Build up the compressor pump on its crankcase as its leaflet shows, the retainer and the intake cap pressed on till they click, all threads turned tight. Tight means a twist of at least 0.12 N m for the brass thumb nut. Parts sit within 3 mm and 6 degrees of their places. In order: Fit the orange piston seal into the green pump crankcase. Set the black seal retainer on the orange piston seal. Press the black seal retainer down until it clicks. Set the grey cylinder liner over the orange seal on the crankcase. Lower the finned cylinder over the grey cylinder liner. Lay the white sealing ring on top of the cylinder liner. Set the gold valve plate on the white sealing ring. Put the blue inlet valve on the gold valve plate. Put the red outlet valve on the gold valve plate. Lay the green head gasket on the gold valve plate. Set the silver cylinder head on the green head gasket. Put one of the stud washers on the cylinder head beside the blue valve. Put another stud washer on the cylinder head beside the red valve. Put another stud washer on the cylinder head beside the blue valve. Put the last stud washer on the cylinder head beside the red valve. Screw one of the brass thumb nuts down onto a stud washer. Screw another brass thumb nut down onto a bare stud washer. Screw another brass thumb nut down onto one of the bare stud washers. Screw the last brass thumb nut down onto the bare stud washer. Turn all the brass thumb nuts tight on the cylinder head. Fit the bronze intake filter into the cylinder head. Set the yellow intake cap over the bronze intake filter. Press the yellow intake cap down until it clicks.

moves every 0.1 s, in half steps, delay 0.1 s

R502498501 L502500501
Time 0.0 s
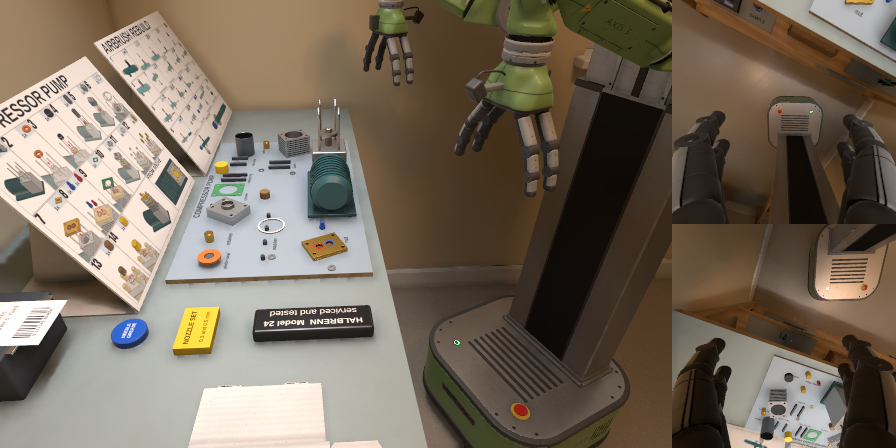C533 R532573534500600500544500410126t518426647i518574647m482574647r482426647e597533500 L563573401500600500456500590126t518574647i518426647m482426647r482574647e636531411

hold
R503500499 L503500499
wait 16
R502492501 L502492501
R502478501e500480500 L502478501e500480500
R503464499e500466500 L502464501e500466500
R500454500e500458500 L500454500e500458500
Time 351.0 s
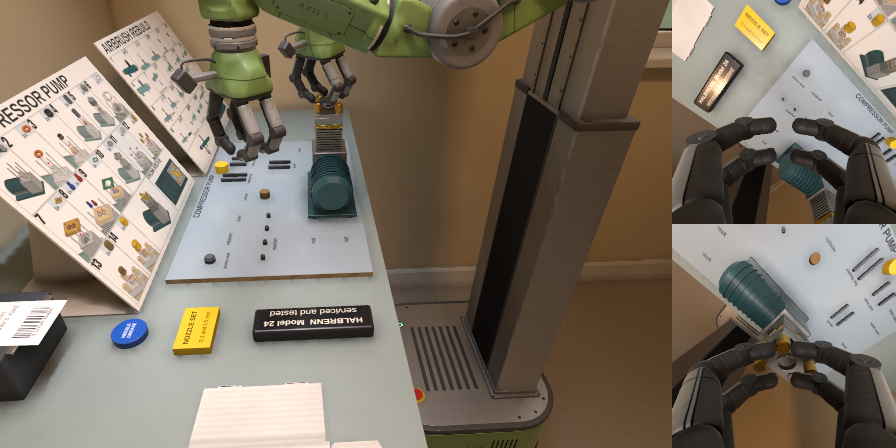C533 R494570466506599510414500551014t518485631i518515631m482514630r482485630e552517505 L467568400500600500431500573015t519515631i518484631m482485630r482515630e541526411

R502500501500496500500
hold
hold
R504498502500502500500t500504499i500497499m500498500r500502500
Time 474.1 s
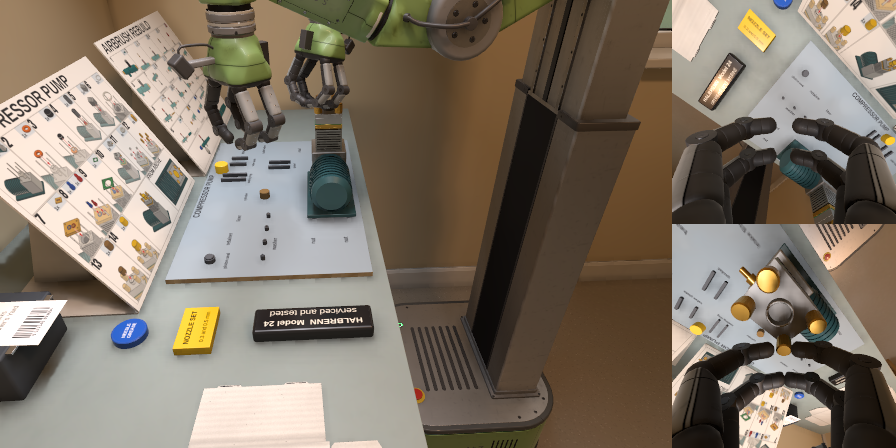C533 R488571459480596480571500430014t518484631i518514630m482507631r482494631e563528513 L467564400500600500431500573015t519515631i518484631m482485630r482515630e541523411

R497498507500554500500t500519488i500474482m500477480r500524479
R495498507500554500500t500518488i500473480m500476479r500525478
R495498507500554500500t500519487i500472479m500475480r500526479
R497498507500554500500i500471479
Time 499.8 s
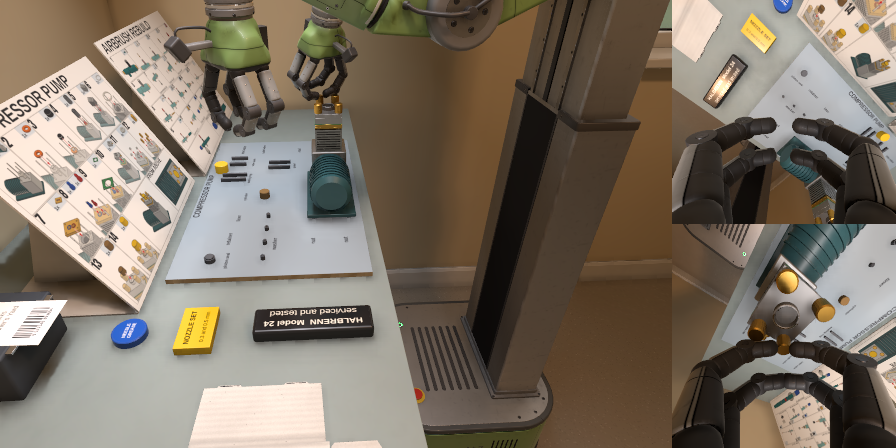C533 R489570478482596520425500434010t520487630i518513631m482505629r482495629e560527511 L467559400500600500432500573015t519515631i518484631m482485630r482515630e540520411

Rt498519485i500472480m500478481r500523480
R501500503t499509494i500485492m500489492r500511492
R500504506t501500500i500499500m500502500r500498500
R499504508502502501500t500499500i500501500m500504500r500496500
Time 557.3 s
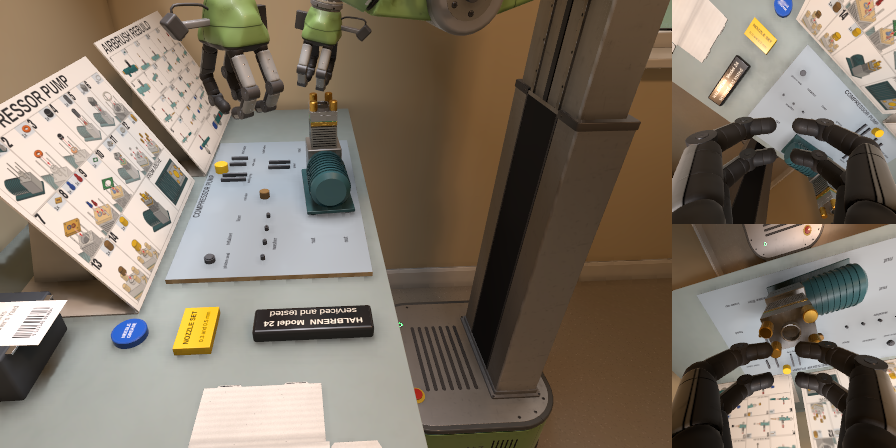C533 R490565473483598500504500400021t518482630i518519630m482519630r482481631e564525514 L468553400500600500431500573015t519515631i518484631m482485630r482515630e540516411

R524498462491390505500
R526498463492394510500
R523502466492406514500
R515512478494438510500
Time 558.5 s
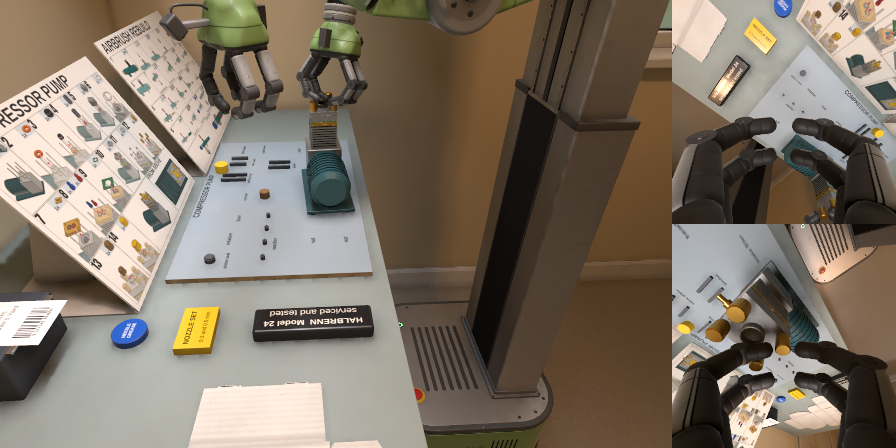C533 R496570462486596476586500449020t518482630i518518630m482518630r482482631e570526517 L467553400500600500431500573015t519515631i518484631m482485630r482515630e540516411

R502500501r500501500
Rt500504500i500495500m500495500r500505500
R500500500
R500498500500502500500t500504500i500495500r500505500
Rt500499500i500495500m500495500r500505500
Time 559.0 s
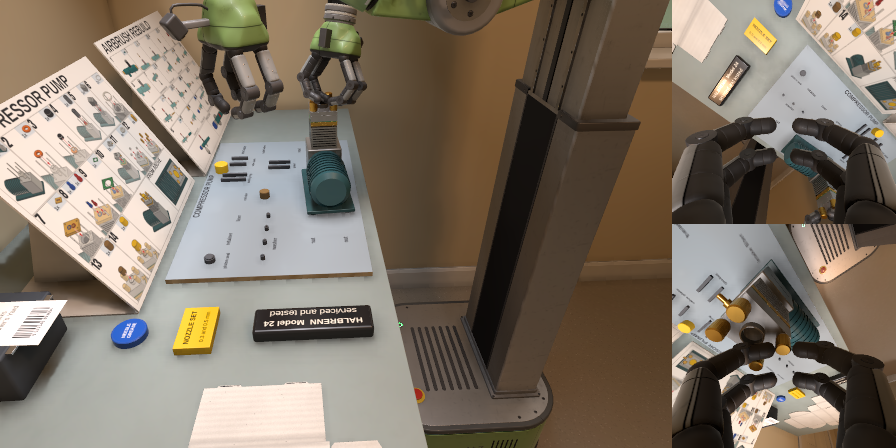C533 R496571462486596476586500449014t519485630i518515631m482515630r482486631e569526517 L467553400500600500431500573015t519515631i518484631m482485630r482515630e540516411

R503498499500502500500t500498500i500501500m500495500r500505500
Ri500501500r500505500
R502500501500502500500m500495500r500505500
R501500503500506500500m500495500r500505500
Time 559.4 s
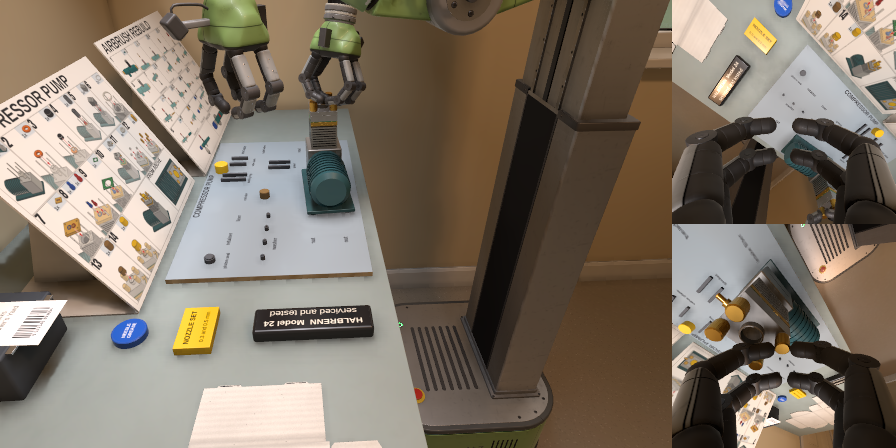C533 R496570462486596476585500448015t518483630i518515631m482510630r482491631e569526517 L468553400500600500431500573015t519515631i518484631m482485630r482515630e540516411

R498500504500522500500m500495500r500504500
R496500505500540500500t500505498i500493497m500495497r500506496
R496498505500552500500t500513494i500482490m500485489r500516488
R498498506500554500500t500519489i500473481m500477480r500525479
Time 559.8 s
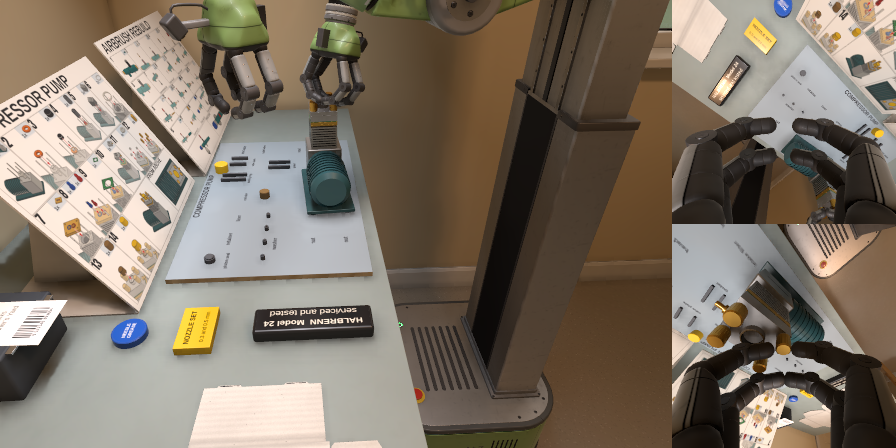C533 R495571463482596480573499431012t518486630i518514630m482506630r482494631e570527518 L467553400500600500431500573015t519515631i518484631m482485630r482515630e540516411

R497500507500554500500t500518487i500473479m500475478r500526477
R499500508500554500500t500520487i500472479m500474479r500526478
R499500508500554500500
R499500508500554500500
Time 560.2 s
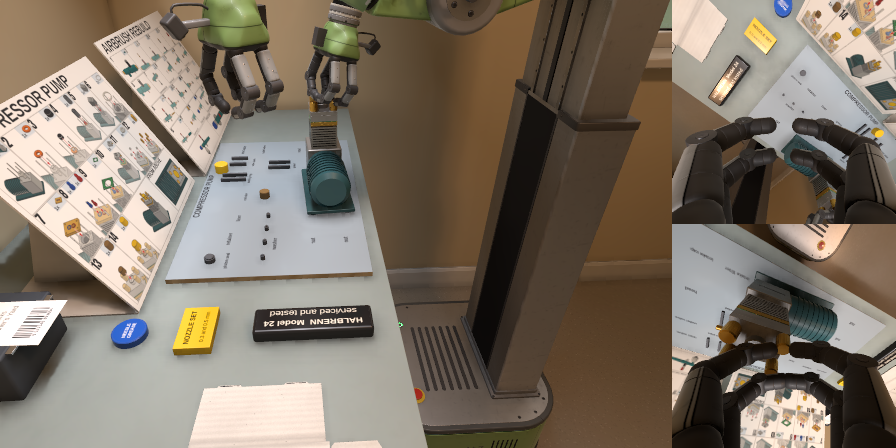C533 R494570465475596488542500409010t519487631i518513630m482506629r482496629e569528518 L468553400500600500431500573015t519515631i518484631m482485630r482515630e540516411

R501500509500556500500t500519485e492496494
R501502509500556500500
R501502509500556500500
R501502509500556500500
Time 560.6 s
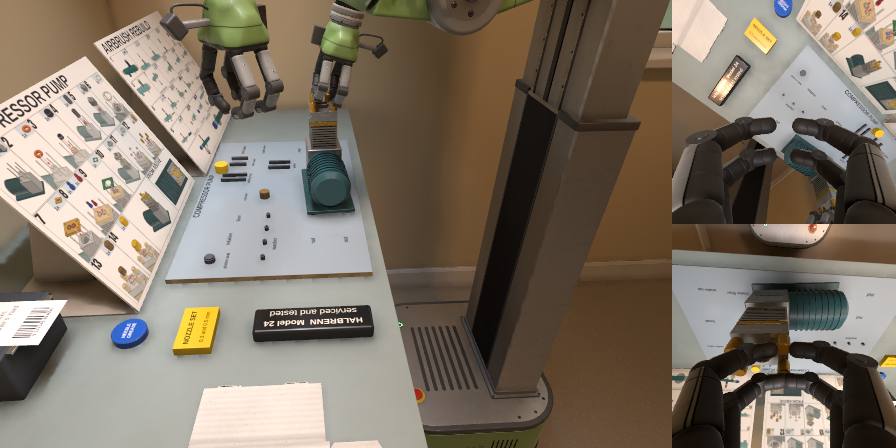C533 R494570466473596499504500400010t519487631i518513630m482506629r482495629e567528517 L468553400500600500431500573015t519515631i518484631m482485630r482515630e539516411

R503502508500556500500
R503502508500554500500
R503502508500554500500
R505502509500552500500
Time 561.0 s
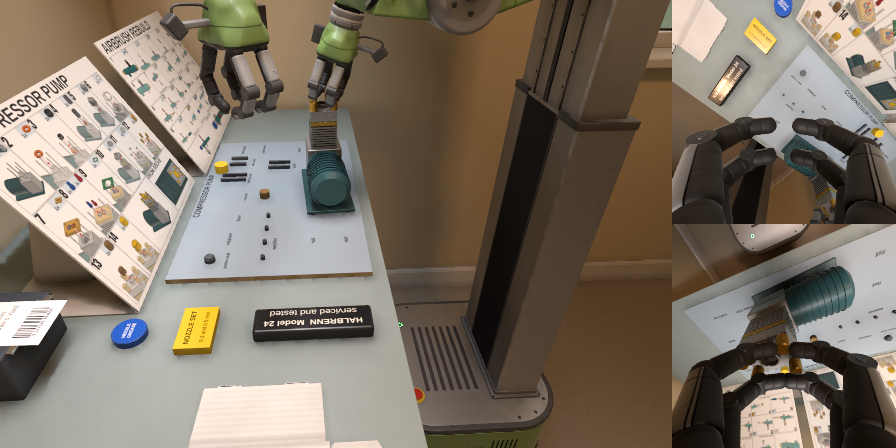C533 R494570468474596509466500406010t519487631i518513630m482506629r482495629e564528514 L467553400500600500431500573015t519515631i518484631m482485630r482515630e539516411

R506502507500534500500t500520484i500472481
R505502504500514500500
hold
hold
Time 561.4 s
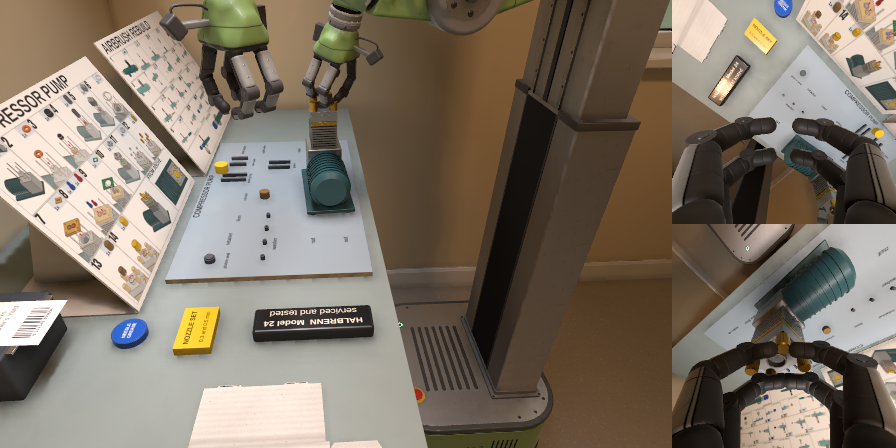C533 R495570469476596514448500415010t519487631i518513630m482506629r482495629e563528513 L467553400500600500431500573015t519515631i518484631m482485630r482515630e540516411

hold
R505504504500526500500
R506504507500548500500
R504504506500538500500
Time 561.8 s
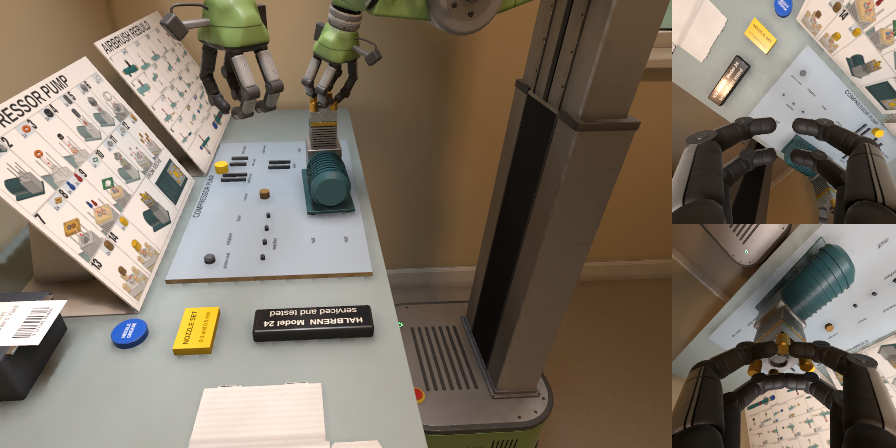C533 R495570469479596517434499424010t519487631i518513630m482506629r482495629e562528511 L468553400500600500431500573015t519515631i518484631m482485630r482515630e540516411

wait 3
Ri500473481
hold
hold
R502500501 L501494503
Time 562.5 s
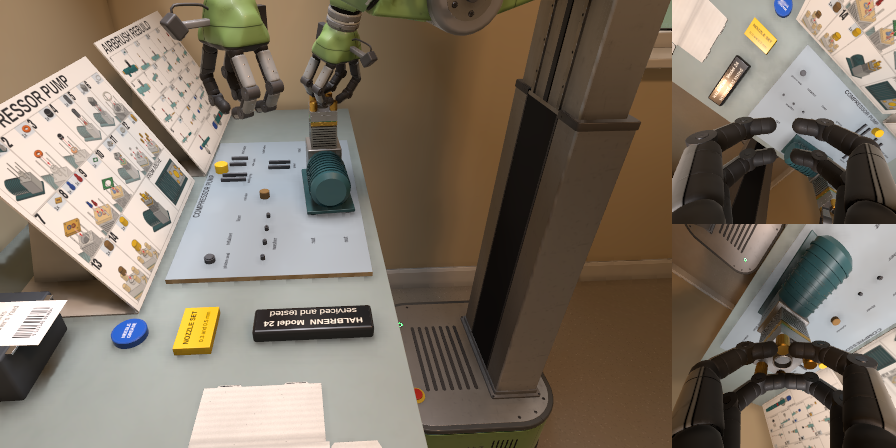C533 R495570470480596519430499429010t519487631i518513630m482506629r482495629e561528511 L468553400500600500431500573015t519515631i518484631m482485630r482515630e539516411

hold
Rt499521483i501473482
hold
R502498501 L503492499
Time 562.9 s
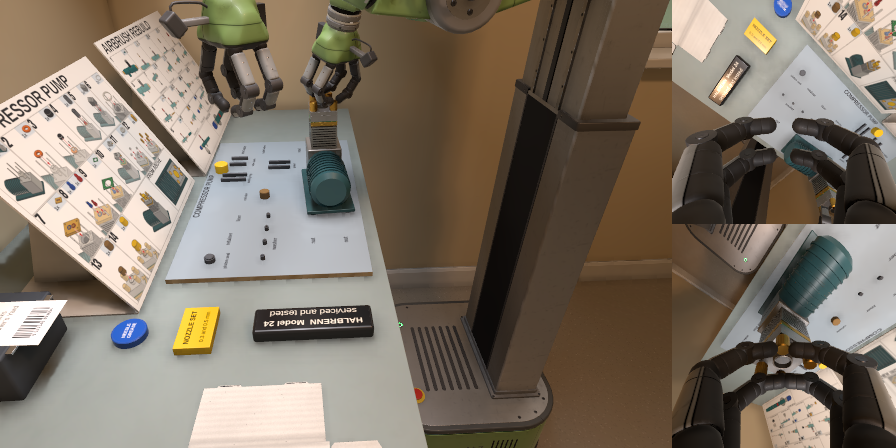C533 R496570470480596519430499429010t519487631i518513630m482506629r482495629e561528511 L467552400500600500431500573015t519515631i518484631m482485630r482515630e539515411

hold
Rm500475479r500525478
Rm500476479r500524478
Rt500515488i500480488m500482486r500518486
R500502504t500505497i500493497m500496497r500504497
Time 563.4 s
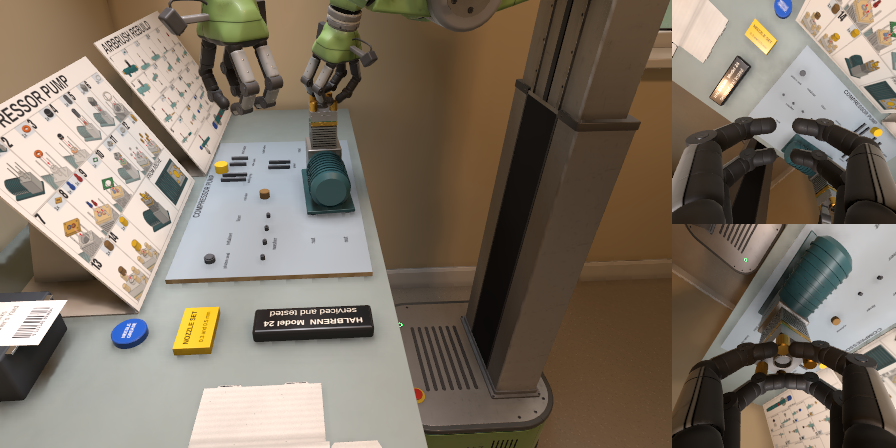C533 R496570470480596519430499429009t519487631i518512631m482506629r482495629e561528511 L467551400500600500431500573015t519515631i518484631m482485630r482515630e539515411

R500504504500502500500t500499500i500500501m500503500r500497500
R500504504t500498500i500501500m500504500r500496500
R500502504t500498500i500503500m500505500r500495500
R500492504t500497500i500504500 L501500503
